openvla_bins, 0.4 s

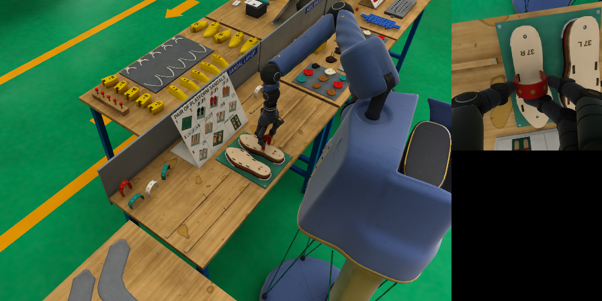R 201 -64 1914, 0 71 70, -76 46 -47, 30, tips 0 -29 176, 15 41 179, -15 5 170. Base. Camera 1484, 0 -67 -74

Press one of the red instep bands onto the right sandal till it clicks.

127 131 129 132 128 131 25 128 128 128 128 128 128 128 128 128 128 128 128
